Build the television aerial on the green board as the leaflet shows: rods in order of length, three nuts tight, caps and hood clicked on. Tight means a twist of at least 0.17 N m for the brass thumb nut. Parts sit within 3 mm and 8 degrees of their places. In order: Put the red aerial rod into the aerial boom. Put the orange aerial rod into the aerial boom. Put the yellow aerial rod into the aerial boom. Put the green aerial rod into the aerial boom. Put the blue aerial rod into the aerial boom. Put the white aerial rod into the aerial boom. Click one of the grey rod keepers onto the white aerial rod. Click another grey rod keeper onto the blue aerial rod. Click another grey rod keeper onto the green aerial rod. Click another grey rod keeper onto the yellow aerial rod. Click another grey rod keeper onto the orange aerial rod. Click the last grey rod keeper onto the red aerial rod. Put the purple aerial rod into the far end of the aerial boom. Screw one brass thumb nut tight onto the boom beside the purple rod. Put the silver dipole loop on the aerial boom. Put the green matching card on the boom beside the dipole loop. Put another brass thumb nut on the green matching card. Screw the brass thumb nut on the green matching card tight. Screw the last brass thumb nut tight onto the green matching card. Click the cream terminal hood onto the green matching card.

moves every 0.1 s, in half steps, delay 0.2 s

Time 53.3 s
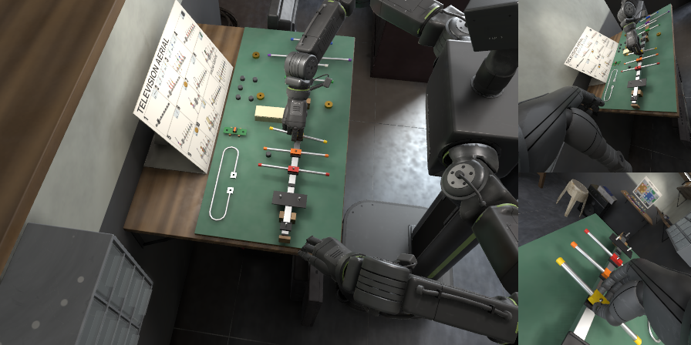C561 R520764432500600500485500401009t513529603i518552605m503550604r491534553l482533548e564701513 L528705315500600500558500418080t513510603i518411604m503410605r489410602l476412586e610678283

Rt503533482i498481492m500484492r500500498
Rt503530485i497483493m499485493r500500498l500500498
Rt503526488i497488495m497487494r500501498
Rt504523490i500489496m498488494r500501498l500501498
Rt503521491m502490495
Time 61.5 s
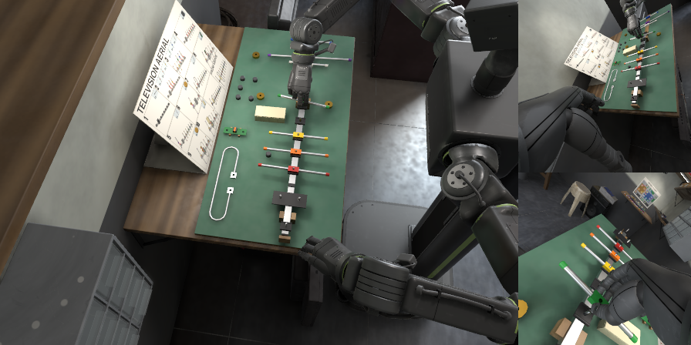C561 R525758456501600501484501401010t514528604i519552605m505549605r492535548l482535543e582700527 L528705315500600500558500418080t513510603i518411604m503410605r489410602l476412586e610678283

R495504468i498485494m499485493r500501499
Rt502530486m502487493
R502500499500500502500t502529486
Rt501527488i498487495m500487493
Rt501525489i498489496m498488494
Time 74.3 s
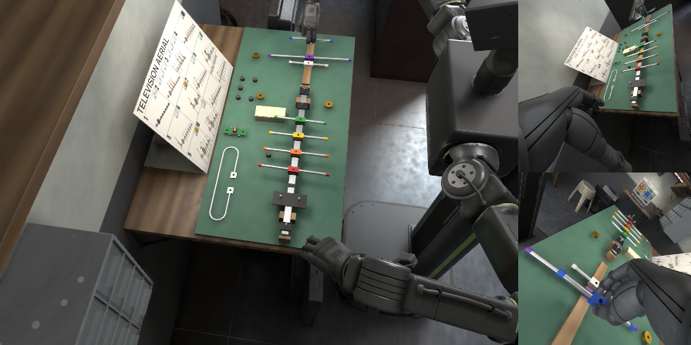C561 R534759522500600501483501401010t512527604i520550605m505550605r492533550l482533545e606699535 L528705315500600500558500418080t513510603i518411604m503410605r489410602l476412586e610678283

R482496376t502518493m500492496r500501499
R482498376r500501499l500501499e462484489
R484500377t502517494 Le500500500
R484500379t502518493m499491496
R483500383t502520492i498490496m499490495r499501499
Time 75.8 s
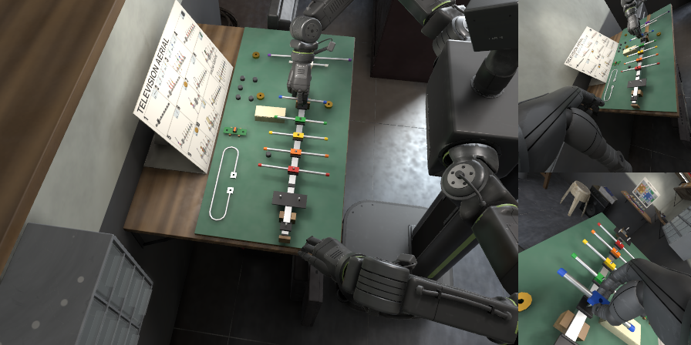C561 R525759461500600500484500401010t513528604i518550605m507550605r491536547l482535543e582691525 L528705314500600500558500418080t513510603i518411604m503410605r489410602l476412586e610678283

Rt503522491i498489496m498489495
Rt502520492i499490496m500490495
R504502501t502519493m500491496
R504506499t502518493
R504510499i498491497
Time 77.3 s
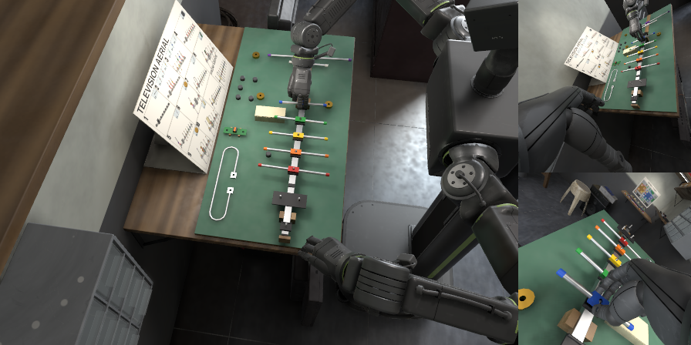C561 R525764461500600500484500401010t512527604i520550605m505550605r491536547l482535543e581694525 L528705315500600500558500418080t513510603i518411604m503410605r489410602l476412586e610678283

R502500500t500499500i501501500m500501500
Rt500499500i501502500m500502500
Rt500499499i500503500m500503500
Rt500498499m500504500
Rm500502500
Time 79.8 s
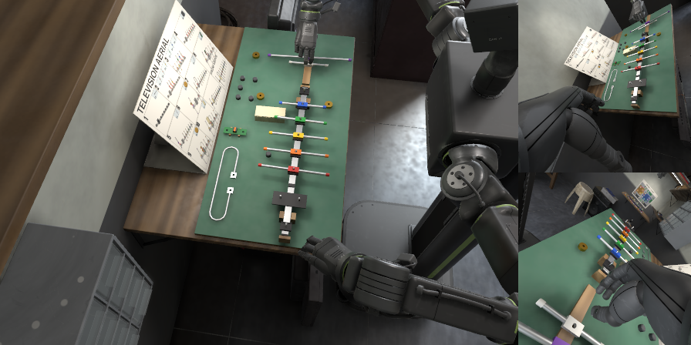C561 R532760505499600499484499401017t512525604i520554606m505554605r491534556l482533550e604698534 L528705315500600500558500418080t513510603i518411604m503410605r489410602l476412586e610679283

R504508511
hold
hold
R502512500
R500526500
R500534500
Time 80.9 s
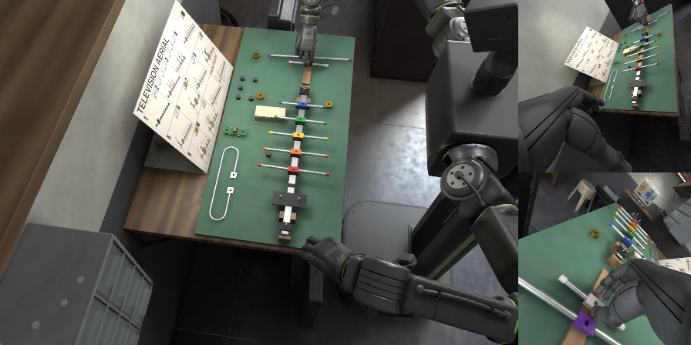C561 R533770510500600500484500401017t512525604i520554606m505554605r491534556l482533550e603701534 L528705315500600500558500418080t513510603i518411604m503410605r489410602l476412586e610679283

Rt500492500i500507500m500507500
Rt500491500
Rt500494500
Rt500498500
hold
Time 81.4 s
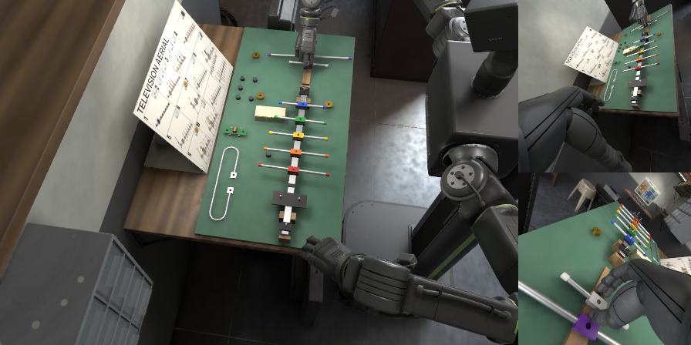C561 R533771510500600500484500401028t512519604i520560606m505560605r491534556l482533550e602702534 L528705315500600500558500418080t513510603i518411604m503410605r489410602l476412586e610679283

Rt500501500
R502492500
R502484500t500503500i500496500m500498500
R502484500t500505500i500495500m500495500
hold
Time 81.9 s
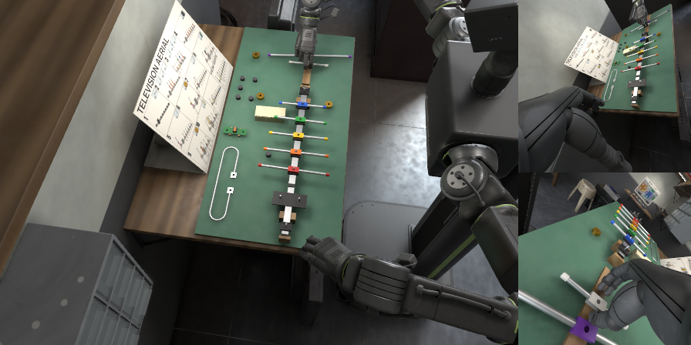C561 R533771510500600500484500401031t512518604i520561606m505561605r491534556l482533550e603701534 L528705315500600500558500418080t513510603i518411604m503410605r489410602l476412586e610679283

Rt501511498i499494499m500495499r500500499l501500499
Rt500501500i500499500m500499500r501500500l501500500
Rt501509498i500495499m500496499r500500499l500500499
R502500500t500497501i501502500m500501501r500500501l500500501
R502506500i500502500
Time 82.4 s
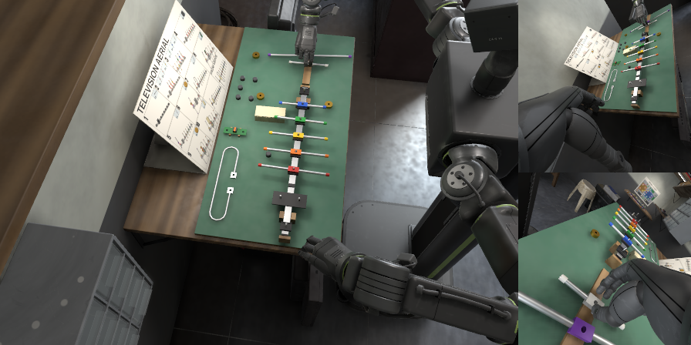C561 R533769510500600500484500401016t513526604i519554605m505555605r492534555l482533550e603701534 L528705315500600500558500418080t513510603i518411604m503410605r489410602l476412586e610679283

R502512500t499495501
R502514499
R502514499
Rr500500499
hold
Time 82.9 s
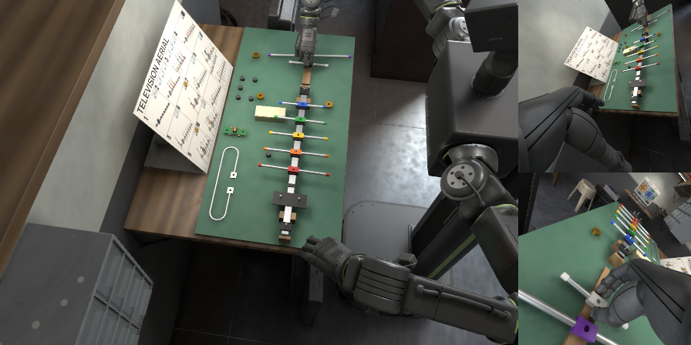C561 R533771510500600500484500401020t513523604i520556605m505556605r492534556l482533551e603702534 L528705315500600500558500418080t513510603i518411604m503410605r489410602l476412586e610679283

hold
Rt500503500i500498500m500497500
Rt500505500i500496500m500494500
Ri500496500
Rt500504500i500495500
Rt502516494i499493497m499492496r500500499l500500499
Rt504531485i498486494m499485492r500500497l501500498
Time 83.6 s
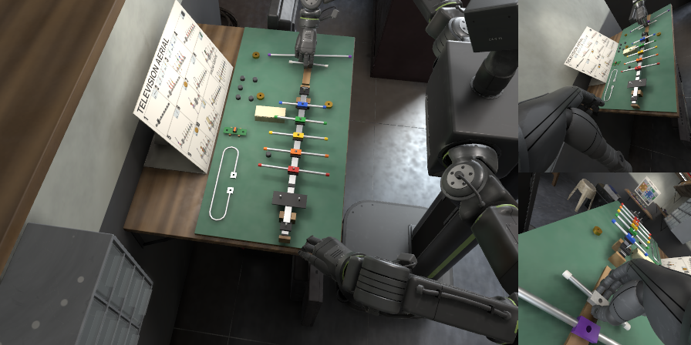C561 R533772510500600500484500401014t513526605i520553605m505552606r492534555l482533551e602702534 L528705315500600500558500418080t513510603i518411604m503410605r489410602l476412586e610679283

R502496500t505535481i497484493m499483490
R502474499t504531483i498485493m499484491l501500498
R500450492t504532483i498483493m499483491r500500498l501500498
R497432470t503530484r500500498
R493430445t502529485m502484492r500500498l500500498
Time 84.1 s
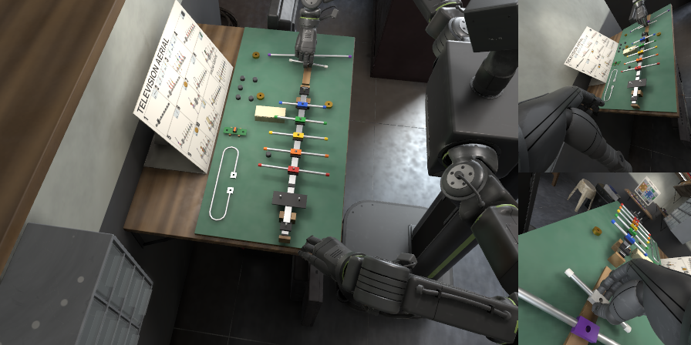C561 R533771510500600500484500401010t514529604i519552605m503551605r492534553l483533548e603702534 L528705315500600500558500418080t513510603i518411604m503410605r489410602l476412586e610679283

R488446419t502527487i497485495m499485493r500500498l500500498
R486466404t501525489i497488496m498487494r500500498l500500498
R487486400t501522491i498490497m497489495r500500498l500500498
R487494407t501519492i499490496m500490495r500501498l500501498e460484488
R489500417t501517494i499491497m499490496
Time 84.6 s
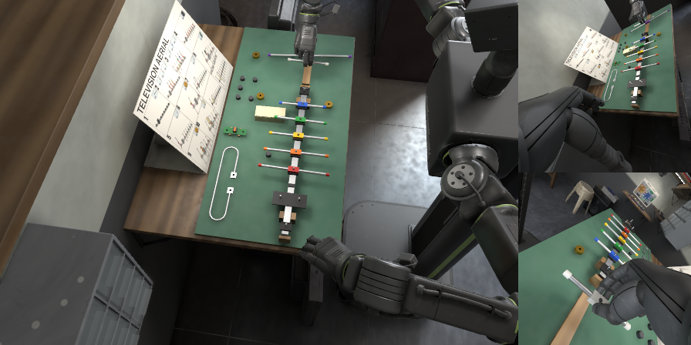C561 R531758497500600501484501401010t513529604i519552605m505551605r492534550l483533545e602699534 L528705315500600500558500418080t513510603i518411604m503410605r489410602l476412586e610679283

R490502428t501516494i499492497m499491496
R494506441t501517493r499501499l500501499
R496506456t501519493m499490495
R498504475500500500500t502522491i499490496m500488494
Rt503526488i498487495m500486493r500501499l500501500
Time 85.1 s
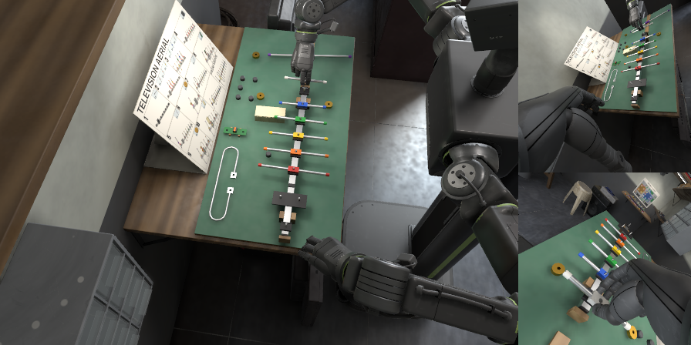C561 R528758478500600500484500401011t512528604i520552605m505551605r492535548l482534543e594696531 L528705315500600500558500418080t513510603i518411604m503410605r489410602l476412586e610678283

Rt503527487
hold
hold
R502502500
R502506500498502500500t503525489i498488496
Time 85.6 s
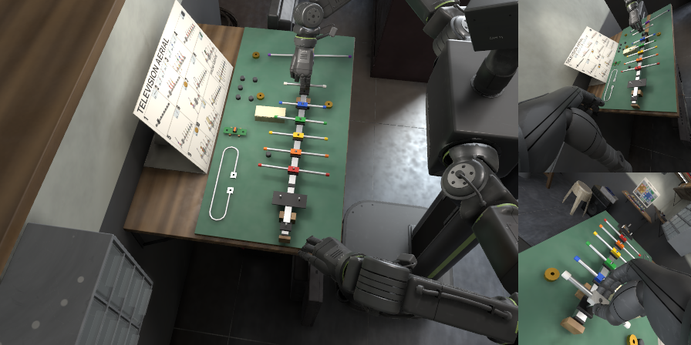C561 R527759475500600501484501401010t512528604i520551605m507551605r491536547l482535543e592696531 L528705315500600500558500418080t513510603i518411604m503410605r489410602l476412586e610678283

R502510500t503524490i499489496m497487494
R503510503t503523490i499490496
R504508501t503521492m498488495
R502508500t502520492i498491497m500489495
R502508500
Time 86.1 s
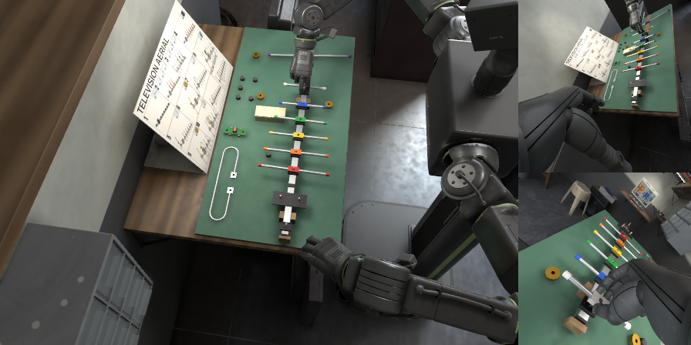C561 R527760475500600500483500401010t512528604i520551605m504551605r491536547l482535543e592697531 L528705315500600500558500418080t513510603i518411604m503410605r489410602l476412586e610678283

R502510500
R502512500t502521492
R502514500
R502512500t501516494i499493497m500492496
Rt500505498i500498499m500498499
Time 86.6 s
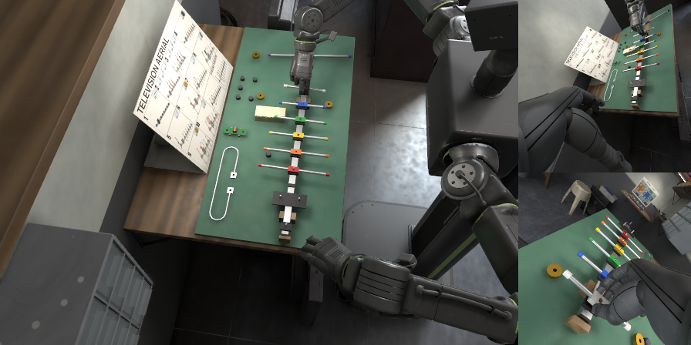C561 R527763475500600500483500401010t513528604i520552605m505551605r491536547l482535543e591697531 L528705315500600500558500418080t513510603i518411604m503410605r489410602l476412586e610678283

Rt500499500i500501500m500501500
Rt500499500i500502500
Rt500499500i500502500m500502500
R502500500t500498500i500503500m500503500
Rt500498500m500504500
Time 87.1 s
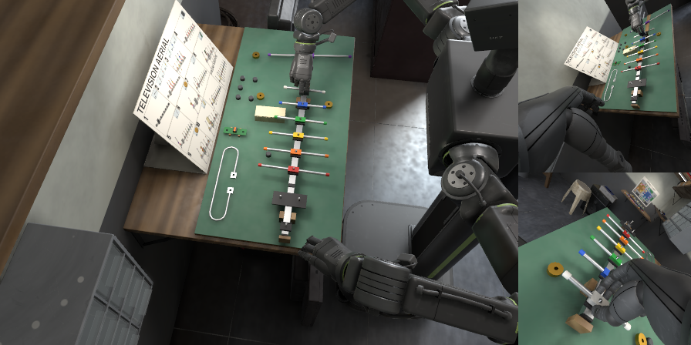C561 R527764475500600500483500401014t512526604i520553605m505552605r491536547l482535543e591698531 L528705315500600500558500418080t513510603i518411604m503410605r489410602l476412586e610678283

Rt500498500i500501500
Rr500500501l500500502
Rr500498505l500498504
Rr500499504l500499503
Rr500499506l501498504
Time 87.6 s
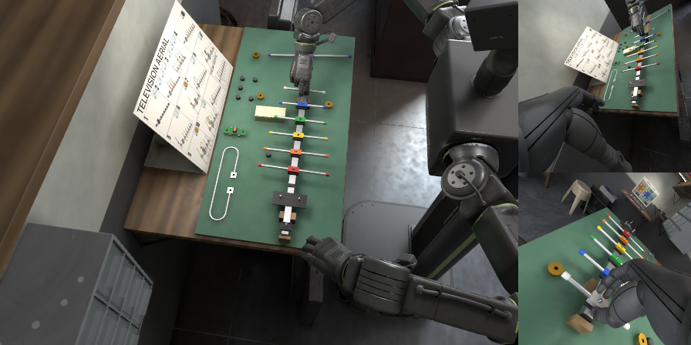C561 R527764475500600500483500401020t512523604i520556605m505556605r492536547l481535544e591698530 L528705315500600500558500418080t513510603i518411604m503410605r489410602l476412586e610678283

Rl501499503
Rr500499504
R500494502500502502500t500499500i500501500r500500502
R490478508500504502500l500500501
R471464518500506500500e487482493
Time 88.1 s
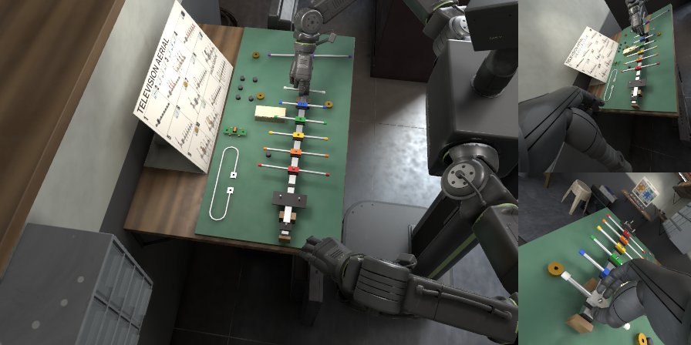C561 R527764475500600500483500401020t512523604i520555605m505556605r492534555l482533549e591698530 L528705315500600500558500418080t513510603i518411604m503410605r489410602l476412586e610678283

R443466534500510500500
R415478546500516500500
R401490552502518500500
R396498555502520500500
R401502554501518502500e435508462
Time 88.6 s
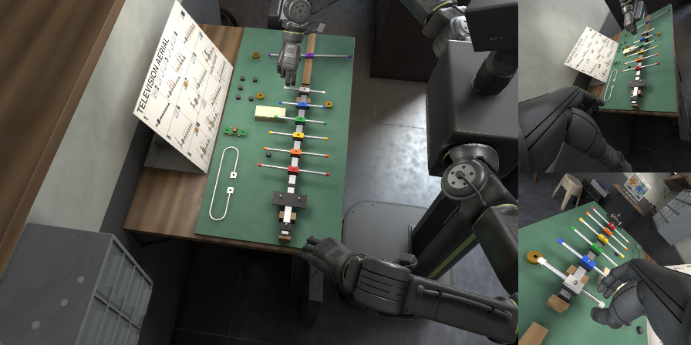C561 R515758482500600499476499403021t512522604i520556605m505556605r492534555l482533550e587696529 L528705315500600500558500418080t513510603i518411604m503410605r489410602l476412586e610678283

R408508550501518502500e436510458
R422514543501516502500
R436524536501514502500
R455530526501510502500
R472532516501506502500
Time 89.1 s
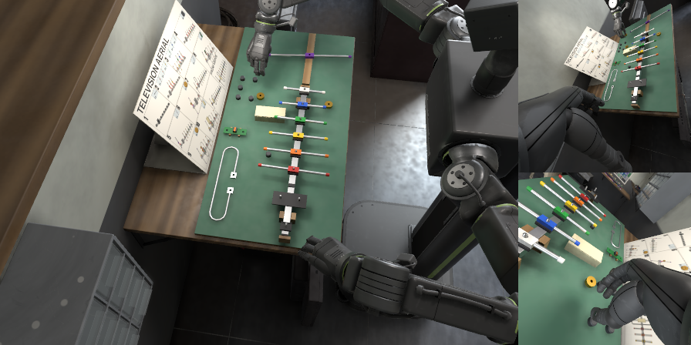C561 R494760493501600499463500407021t512522604i520556605m505556605r492534555l482533550e573699520 L528705315500600500558500418080t513510603i518411604m503410605r489410602l476412586e610678283

R488522507
R497510503
hold
hold
hold
R502514500
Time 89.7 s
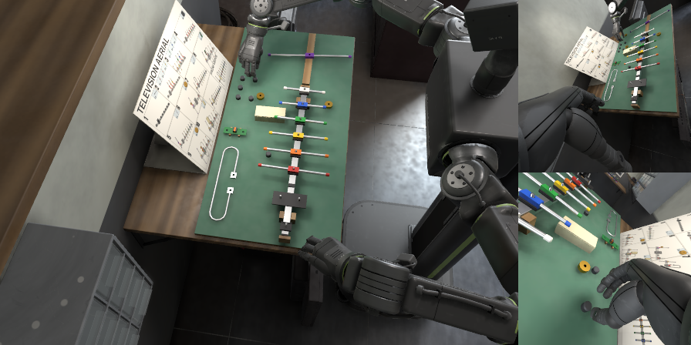C561 R489765496500600500459500409021t512522604i520556605m505556605r492534555l482533550e567703515 L528705315500600500558500418080t513510603i518411604m503410605r489410602l476412586e610678283

R502528500
R502538500
R502536500
R504532501
R504522501
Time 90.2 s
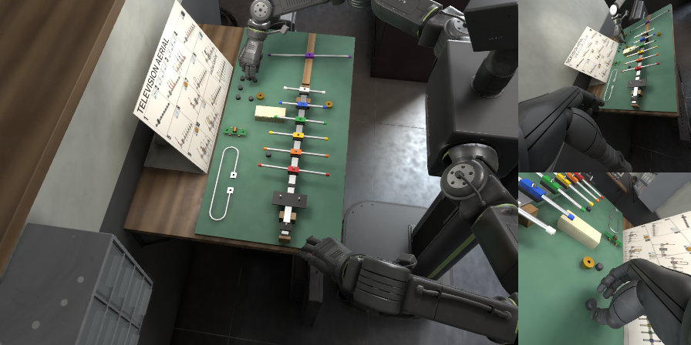C561 R488770496500600500459500409021t512522604i520556605m505556605r492534555l482533550e566706515 L528705315500600500558500418080t513510603i518411604m503410605r489410602l476412586e610678283

R504514499
hold
hold
R502498500t500502500i500498500m500497500
Rt500505500i500496500m500495500
Rm500495500
